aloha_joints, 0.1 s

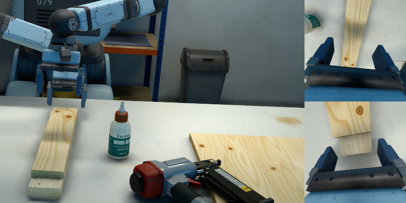R joints 89 11 -107 100 -125 78 -78, 577 27 811, 50 -4 -87, -9 -100 0, 94. L joints 97 2 -103 48 94 -74 42, 809 7 941, 26 -2 -97, -9 -100 0, 90. Torso joints 172. Camera 2093 27 1420, -92 17 -36, 14 99 10
[1.696, 0.033, -1.798, 0.841, 1.640, -1.290, 0.728, 0.95, 1.556, 0.199, -1.861, 1.743, -2.174, 1.356, -1.363, 1.00, 0.172]

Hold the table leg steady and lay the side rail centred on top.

[1.696, 0.033, -1.798, 0.842, 1.640, -1.290, 0.729, 0.95, 1.613, 0.211, -1.818, 1.784, -2.110, 1.403, -1.375, 1.00, 0.172]
